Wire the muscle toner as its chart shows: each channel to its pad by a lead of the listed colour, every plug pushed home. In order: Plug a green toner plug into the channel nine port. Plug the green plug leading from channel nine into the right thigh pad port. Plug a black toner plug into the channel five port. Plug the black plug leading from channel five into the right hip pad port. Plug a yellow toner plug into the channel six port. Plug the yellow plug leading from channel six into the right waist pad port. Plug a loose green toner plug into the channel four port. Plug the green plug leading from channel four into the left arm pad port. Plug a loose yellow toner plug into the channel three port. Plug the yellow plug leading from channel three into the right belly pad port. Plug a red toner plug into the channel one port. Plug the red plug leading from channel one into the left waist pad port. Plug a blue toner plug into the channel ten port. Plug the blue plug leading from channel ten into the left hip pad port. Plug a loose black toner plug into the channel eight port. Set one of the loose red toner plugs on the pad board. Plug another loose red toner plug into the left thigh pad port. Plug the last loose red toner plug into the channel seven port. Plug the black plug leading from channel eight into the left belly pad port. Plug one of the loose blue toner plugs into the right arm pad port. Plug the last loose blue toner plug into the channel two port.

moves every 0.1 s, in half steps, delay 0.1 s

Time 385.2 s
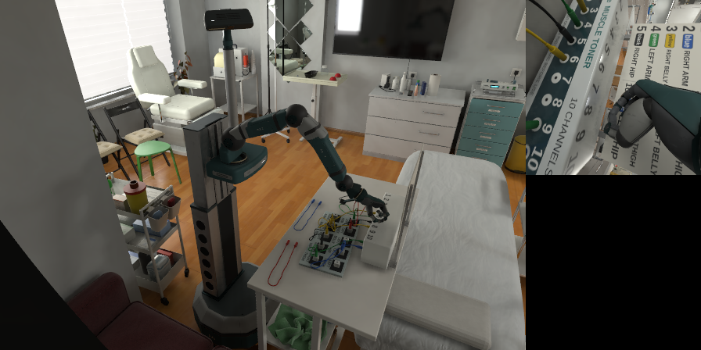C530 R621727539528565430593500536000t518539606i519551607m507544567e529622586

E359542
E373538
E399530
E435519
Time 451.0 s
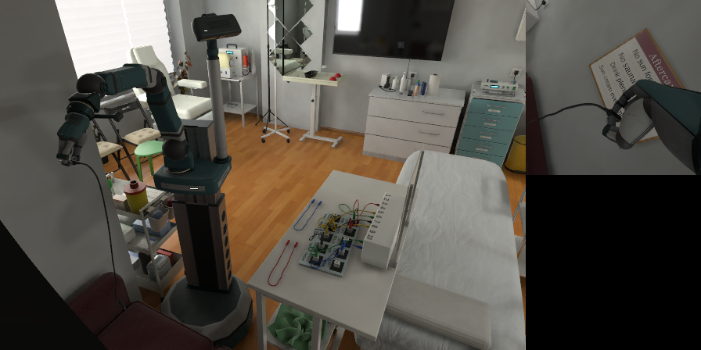C530 R365599442473591468507469405001t518535606i519557607m506545562e391578571

R371486550499526501500
R381486552499524501500
R397486551499520501500
R415490544500518503500
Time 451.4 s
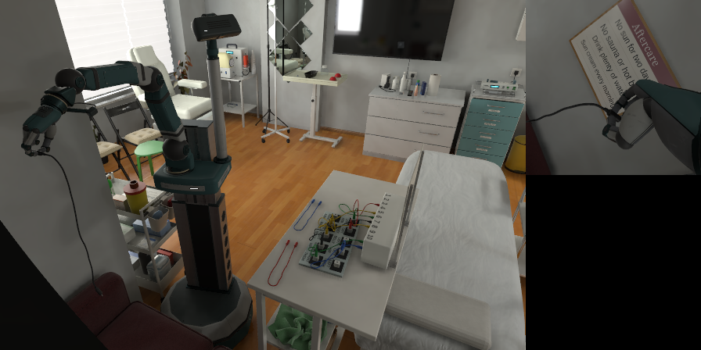C530 R340596452468590472490467406001t518535606i519557607m506545562e388577575

R437494535501514501500
R455496526501510501500
R476496515t501510495i502490494
Rt500506498i501493497
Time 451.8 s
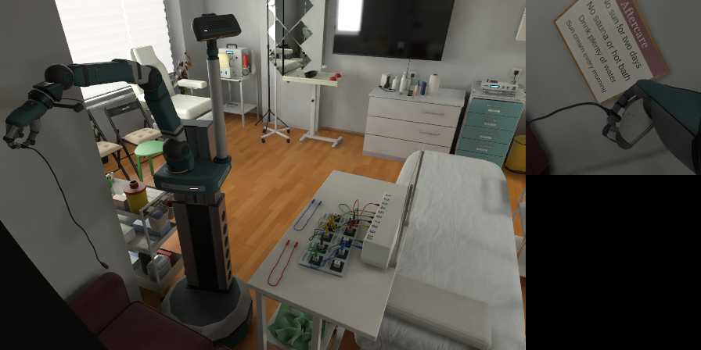C530 R328595459465590475483467407001t518535606i519557607m506545562e387577576

R496498501t500505498i501495497
hold
hold
B500500501
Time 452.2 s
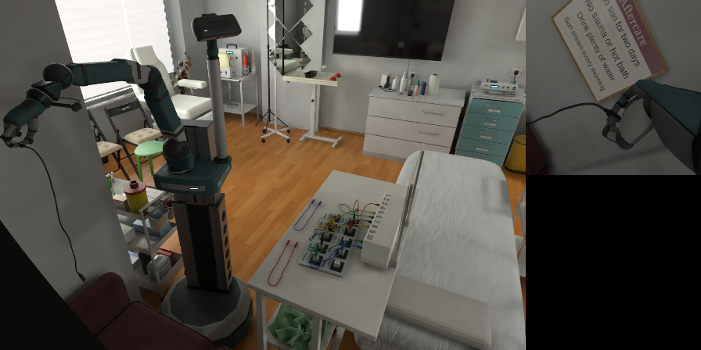C530 R327595459465590475483468407001t518535607i519557607m506545562e387577576

B500500505
B500500513
B500500523
R503500500 B500500531
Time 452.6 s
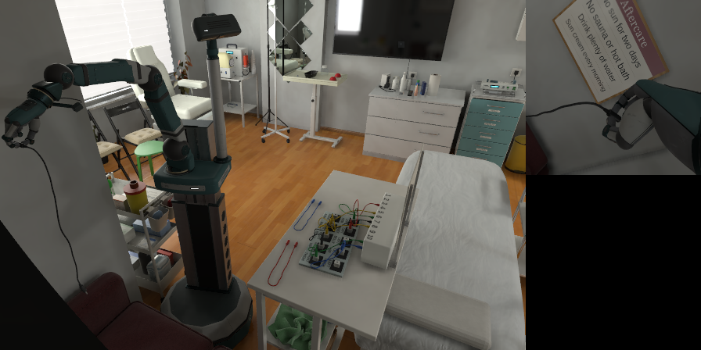C530 R331595457465590474485468407001t518535607i519557607m506545562e388577576

B500500539
B500500547
B500500554
R503500500 B500500561
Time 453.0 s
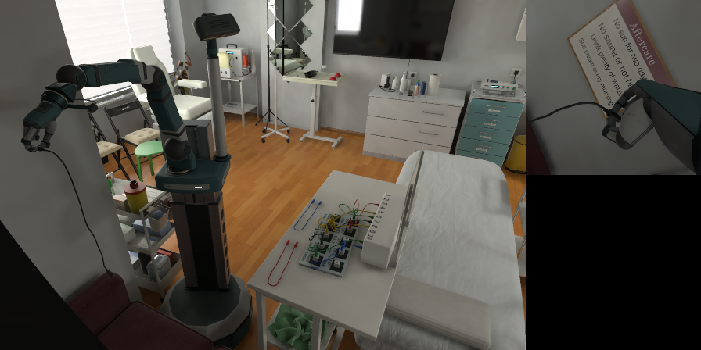C530 R350595450469590470497468405001t518535607i519557607m506545562e392577575

B500500567
B500500572
R502498499500500500500 B500500576
B500500578
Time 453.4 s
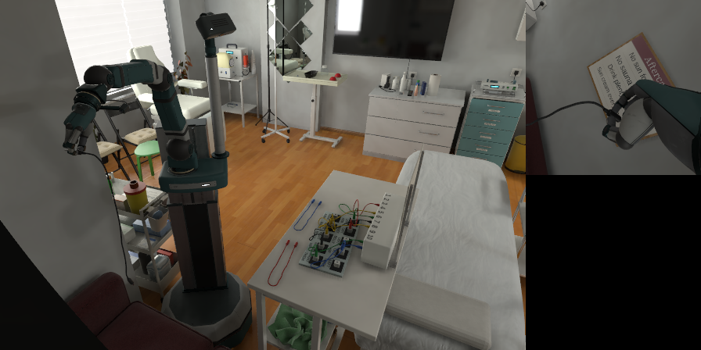C530 R384595444475590464516468407001t518535607i519557607m506545562e400577574

B500500581
B500500583
B500500584
B500500584
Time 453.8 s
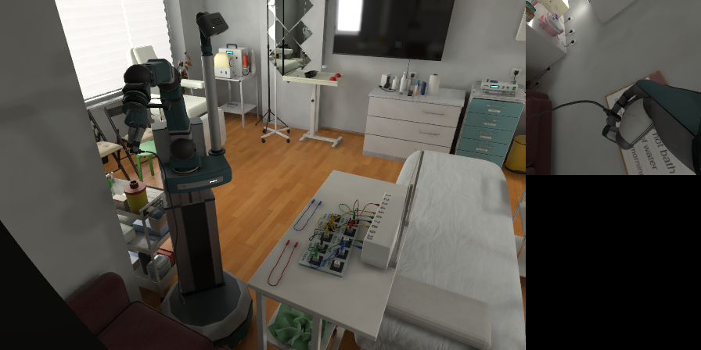C530 R425595445485590460538468413001t518535607i519557607m506545562e408577575

B500500582
B500500580
B500500576
B500500573
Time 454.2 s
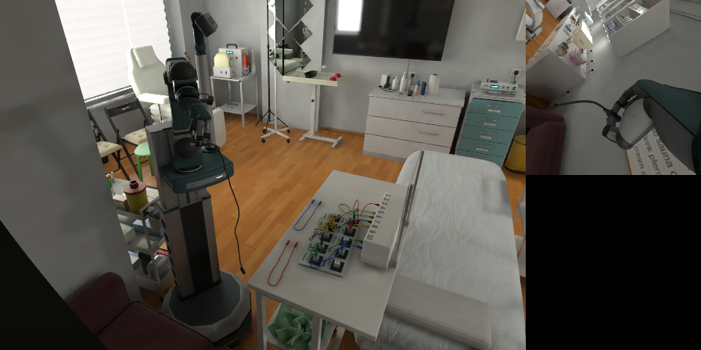C530 R463595456495590457558468425001t518535607i519557607m506545562e416577579

B500500567
R500500500 B500500562
B500500554
R498500499 B500500547
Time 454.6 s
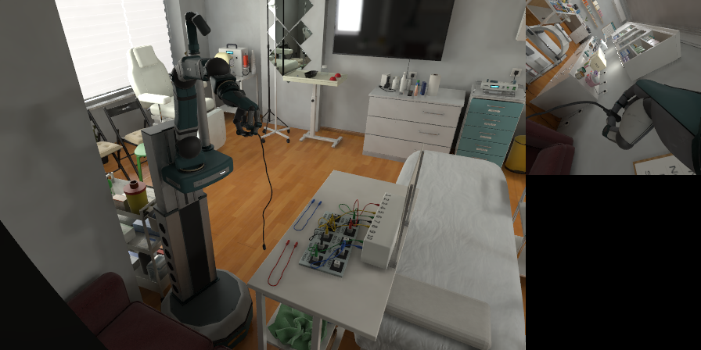C530 R492595471503590457571468438001t518535607i519557607m506545562e421577582

B500500540
B500500532
R500500500 B500500523
B500500514
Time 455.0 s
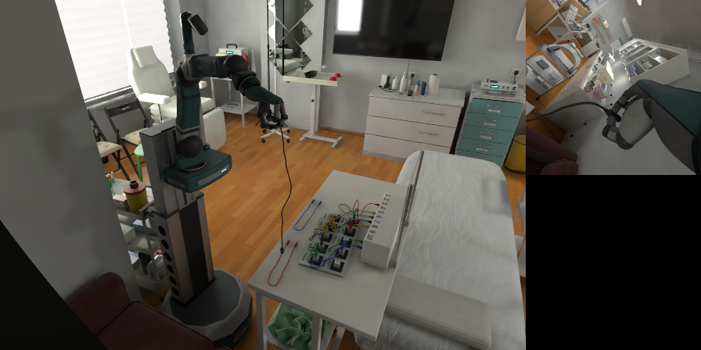C530 R506595483508590457578468446001t518535607i519557607m506545562e424577585

R499500497 B501500506
B509500501
B524500499
B540500499
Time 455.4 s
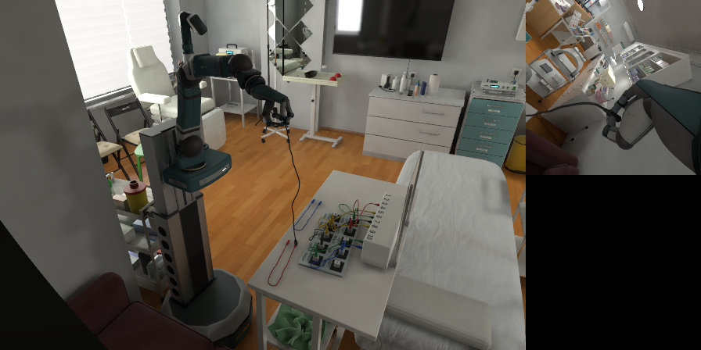C530 R510594483509590457578467447001t518535607i519557607m506545562e428577583

B550500499
R506504496 B552500499
B547500499
B537500500
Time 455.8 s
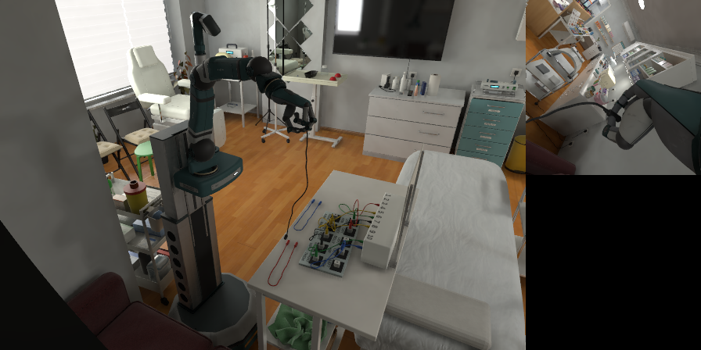C530 R528595471508590458579468447001t518535607i519557607m506545562e445577571

B522500500
hold
hold
hold
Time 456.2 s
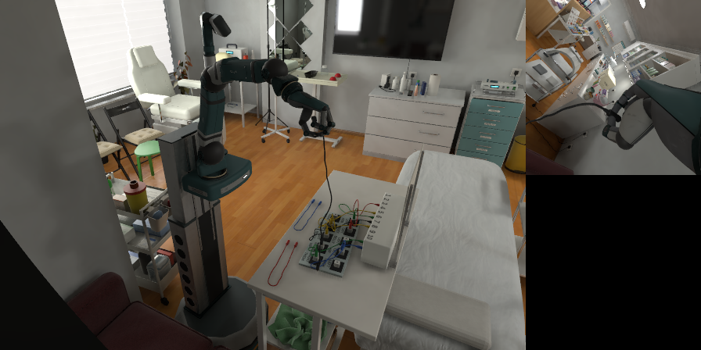C530 R534595466508590458578468447001t518535607i519557607m506545562e450577568

hold
hold
hold
hold
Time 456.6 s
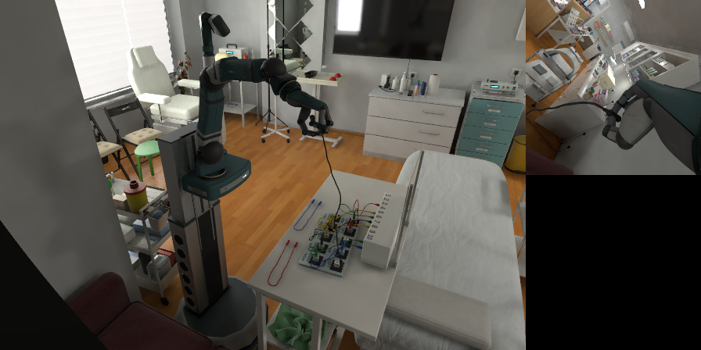C530 R534595466509590458578468447001t518535607i519557607m506545562e450577568

hold
hold
hold
hold
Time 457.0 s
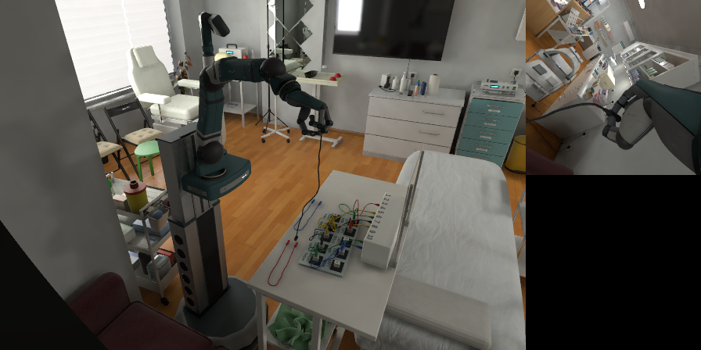C530 R534595467509590458578468447001t518535607i519557607m506545562e450577568

E498500
E484499
E459496
E427492
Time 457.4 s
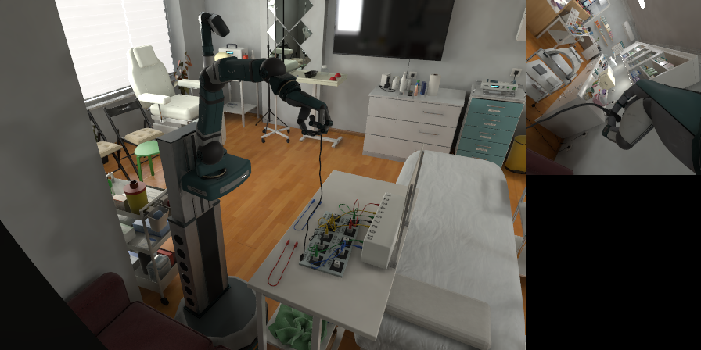C530 R534595467509590458578468447001t518535607i519557607m506545562e450577568

E396489
Rt501506497i501495498 E370486
E352485
E343484
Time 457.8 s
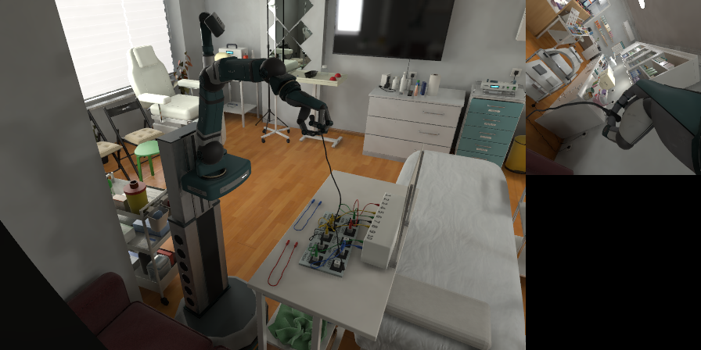C530 R534595467509590458578468447001t518535607i519557607m506545562e450577568

E343484
E352485
E371487
E397489
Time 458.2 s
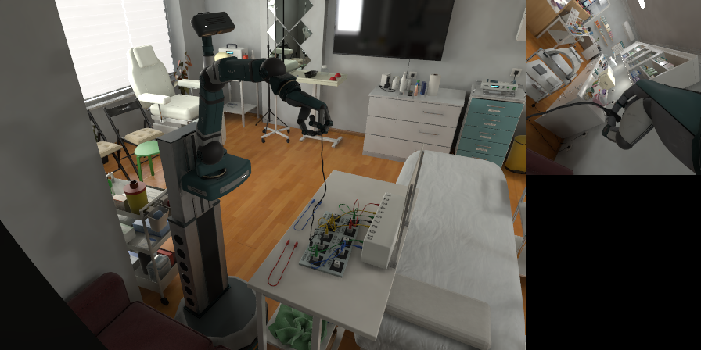C530 R534595467509590458578468447001t518535606i519557607m506545562e450577568

E430493
hold
hold
hold
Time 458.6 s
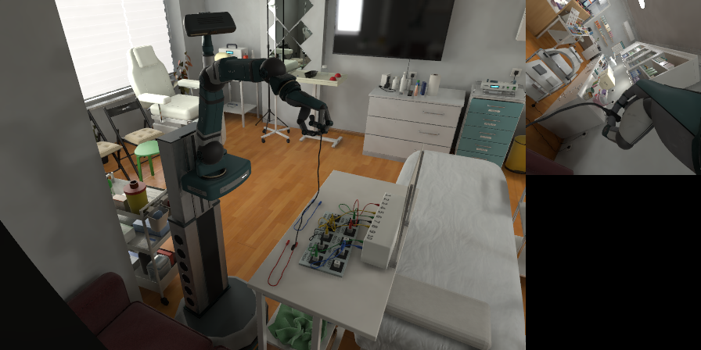C530 R534595467509590458578468447001t518535606i519557607m506545562e450577568

hold
hold
hold
hold
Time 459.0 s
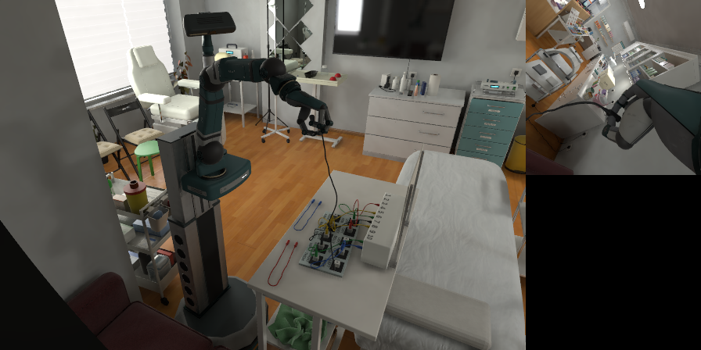C530 R534595467509590458578468447001t518535606i519557607m506545562e450577568

hold
hold
hold
hold
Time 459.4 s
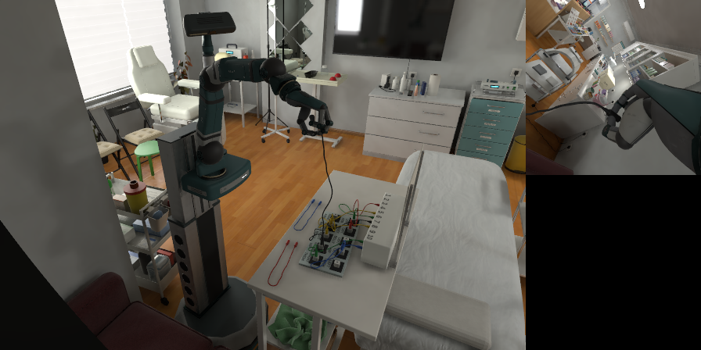C530 R534595467509590458578468447001t518535606i519557607m506545562e450577568

hold
hold
hold
hold
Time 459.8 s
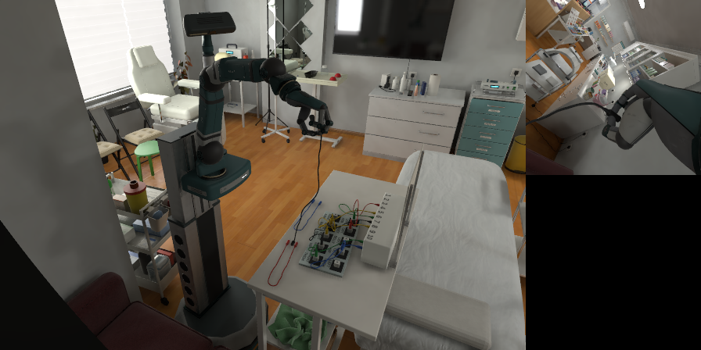C530 R534595467509590458578468447001t518535606i519557607m506545562e450577568

hold
hold
hold
hold
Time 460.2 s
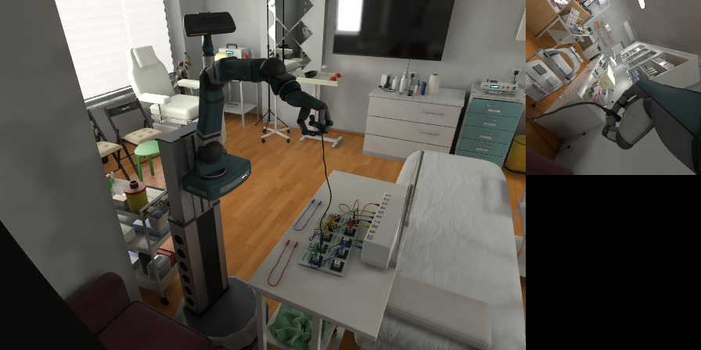C530 R534595467509590458578468447001t518535606i519557607m506545562e450577568

hold
hold
hold
hold
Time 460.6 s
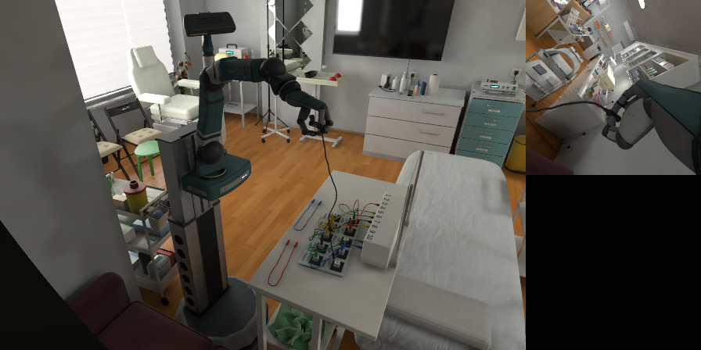C530 R534595467509590458578468447001t518535606i519557607m506545562e450577568

hold
hold
hold
hold
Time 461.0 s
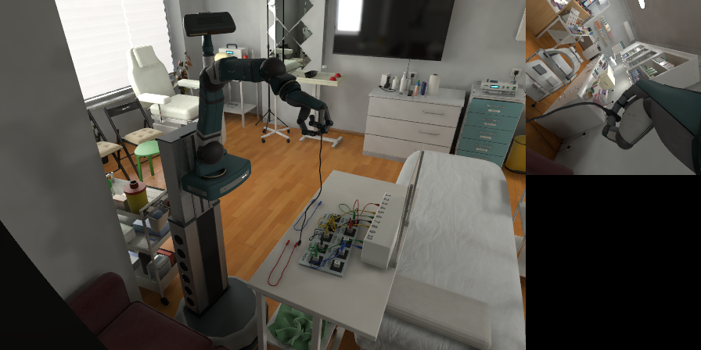C530 R534595467509590458578468447001t518535606i519557607m506545562e450577568

hold
hold
hold
hold
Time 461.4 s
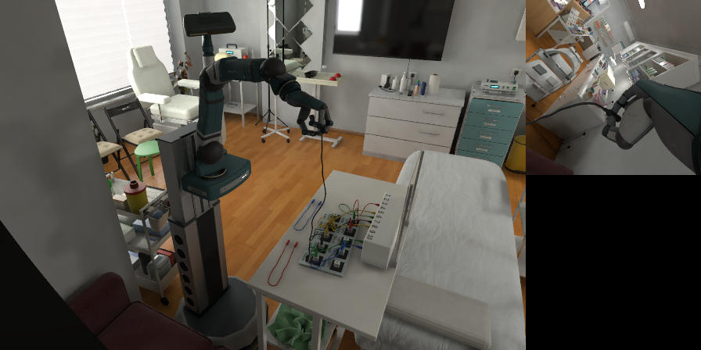C530 R534595467509590458578468447001t518535606i519557607m506545562e450577568

hold
hold
hold
hold
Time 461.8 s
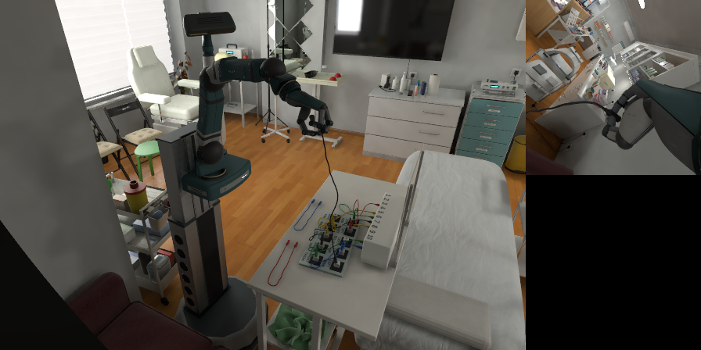C530 R534595467509590458578468447001t518535606i519557607m506545562e450577568

hold
hold
hold
hold
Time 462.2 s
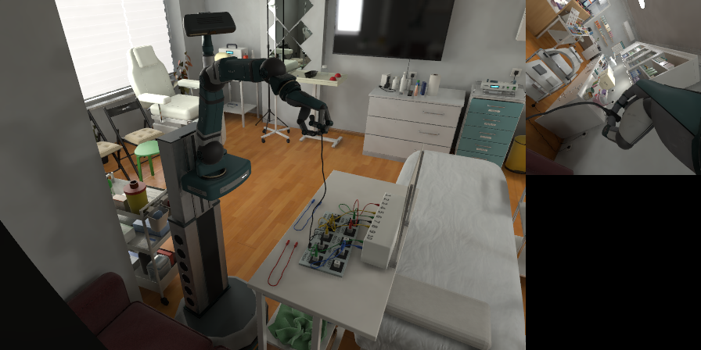C530 R534595467509590458578468447001t518535606i519557607m506545562e450577568

hold
hold
hold
hold
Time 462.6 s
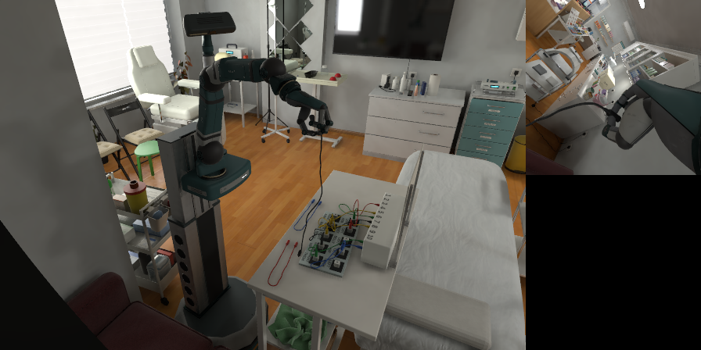C530 R534595467509590458578468447001t518535606i519557607m506545562e450577568

hold
hold
hold
hold
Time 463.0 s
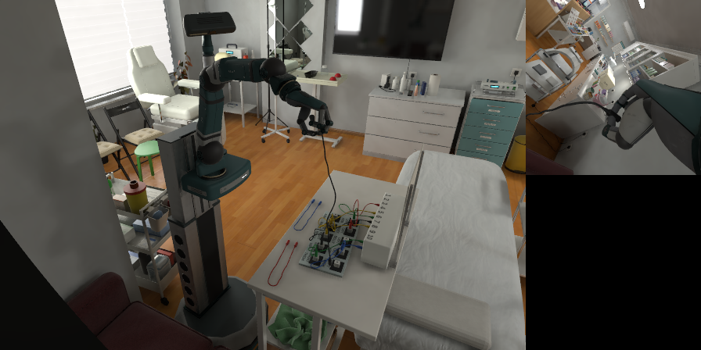C530 R534595467509590458578468447001t518535606i519557607m506545562e450577568

hold
hold
hold
hold
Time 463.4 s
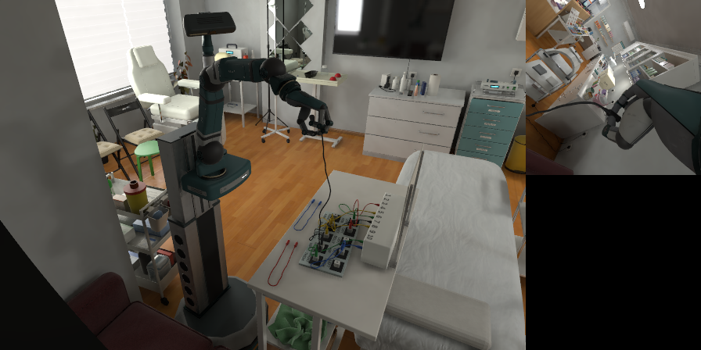C530 R534595467509590458578468447001t518535606i519557607m506545562e450577568

hold
hold
hold
hold
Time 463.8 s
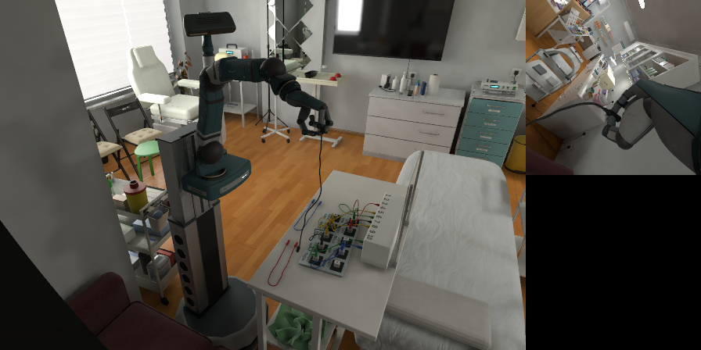C530 R534595467509590458578468447001t518535606i519557607m506545562e450577568

hold
hold
hold
hold
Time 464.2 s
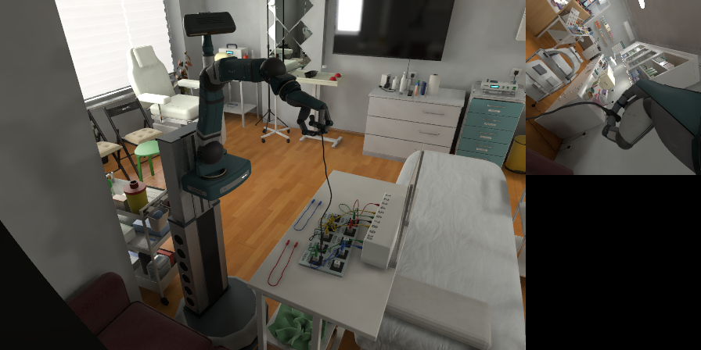C530 R534595467509590458578468447001t518535606i519557607m506545562e450577568

hold
hold
hold
hold
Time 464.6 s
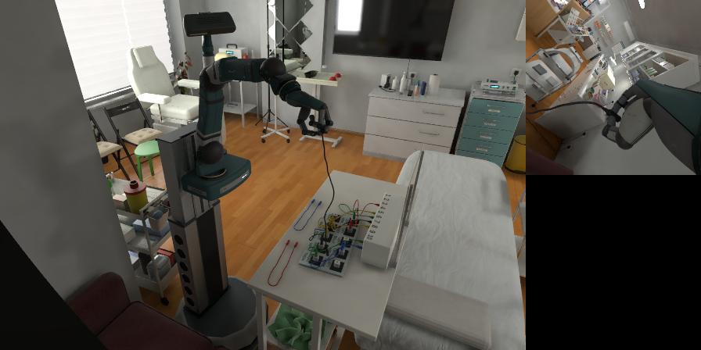C530 R534595467509590458578468447001t518535606i519557607m506545562e450577568

hold
hold
hold
hold
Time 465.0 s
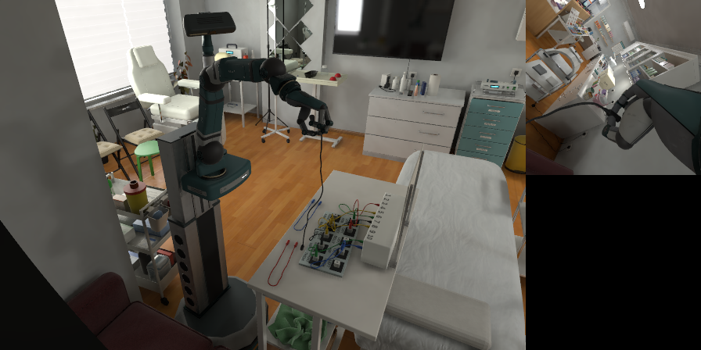C530 R534595467509590458578468447001t518535606i519557607m506545562e450577568

hold
hold
hold
hold
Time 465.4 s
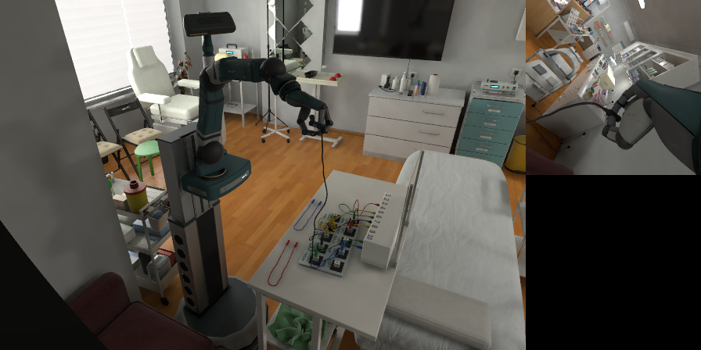C530 R534595467509590458578468447001t518535606i519557607m506545562e450577568

hold
hold
hold
hold
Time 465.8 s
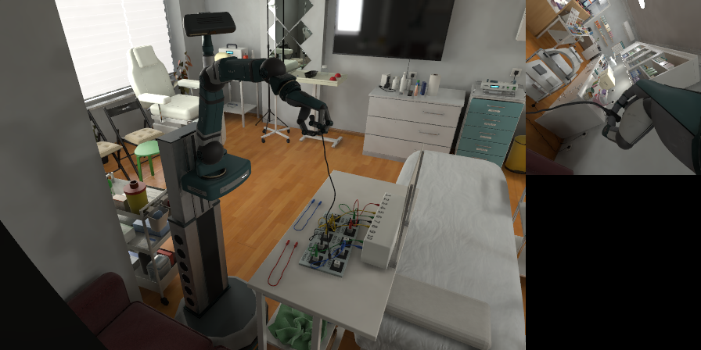C530 R534595467509590458578468447001t518535606i519557607m506545562e450577568

hold
hold
hold
hold
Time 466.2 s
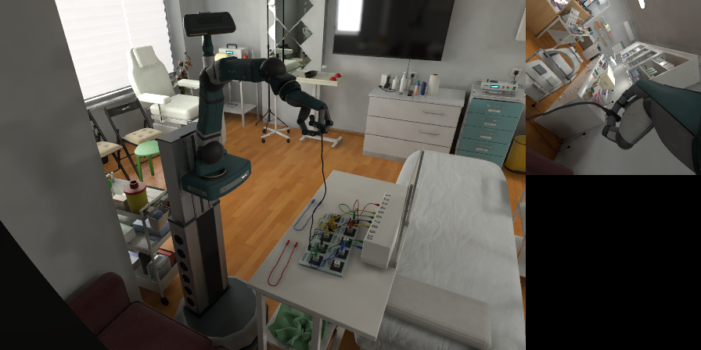C530 R534595467509590458578468447001t518535606i519557607m506545562e450577568

hold
hold
hold
hold
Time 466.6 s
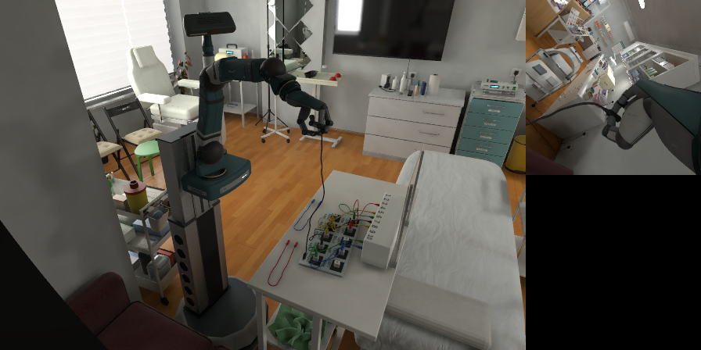C530 R534595467509590458578468447001t518535606i519557607m506545562e450577568

hold
hold
hold
hold
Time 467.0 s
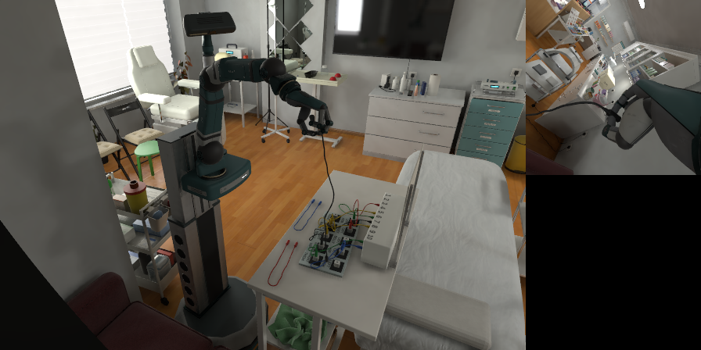C530 R534595467509590458578468447001t518535606i519557607m506545562e450577568

hold
hold
hold
hold
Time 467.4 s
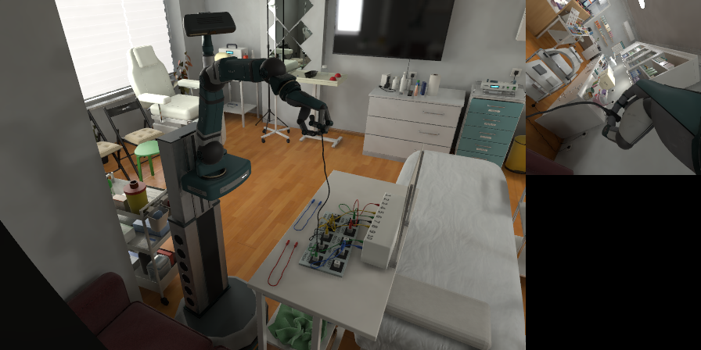C530 R534595467509590458578468447001t518535606i519557607m506545562e450577568

hold
hold
hold
hold
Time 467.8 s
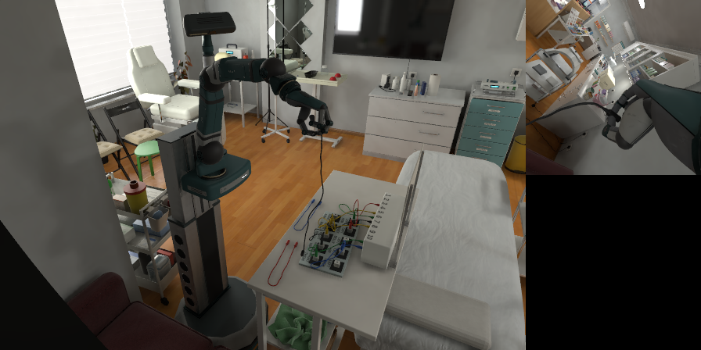C530 R534595467509590458578468447001t518535606i519557607m506545562e450577568

hold
hold
hold
hold
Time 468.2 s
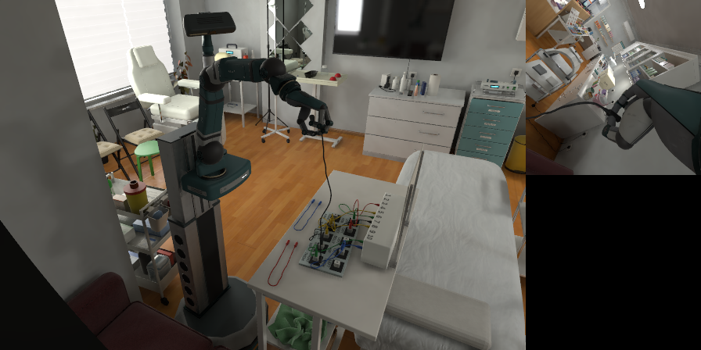C530 R534595467509590458578468447001t518535606i519557607m506545562e450577568

hold
hold
hold
hold
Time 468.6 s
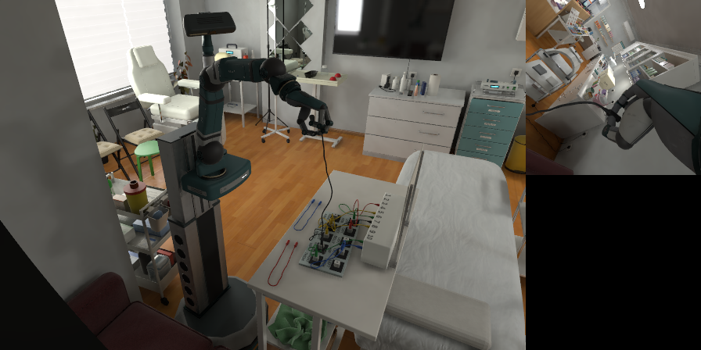C530 R534595467509590458578468447001t518535606i519557607m506545562e450577568

hold
hold
hold
hold
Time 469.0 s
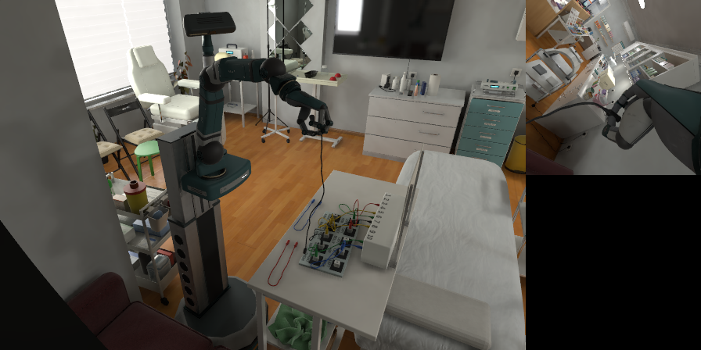C530 R534595467509590458578468447001t518535606i519557607m506545562e450577568

hold
hold
hold
hold
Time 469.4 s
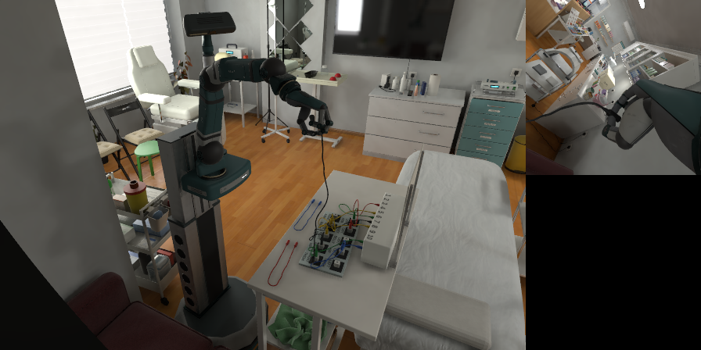C530 R534595467509590458578468447001t518535606i519557607m506545562e450577568

hold
hold
hold
hold
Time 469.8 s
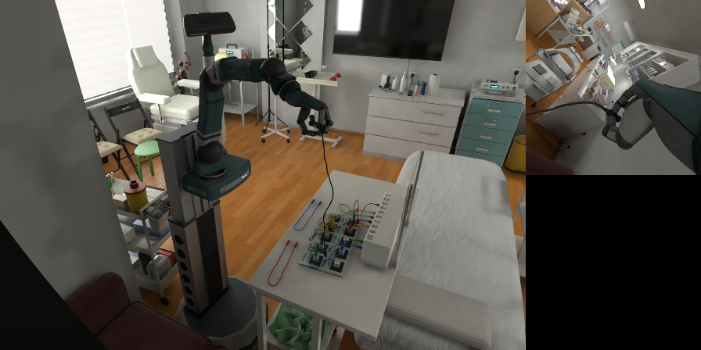C530 R534595467509590458578468447001t518535606i519557607m506545562e450577568

hold
hold
hold
hold
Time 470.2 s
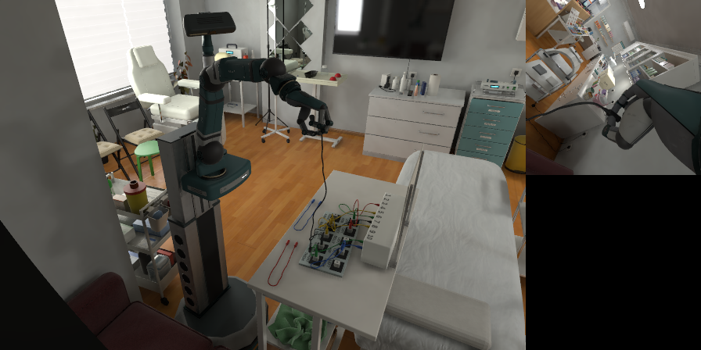C530 R534595467509590458578468447001t518535606i519557607m506545562e450577568

R497526498502502501500
R495556497505502503500
R492576498507502504500
R492584498510504503500
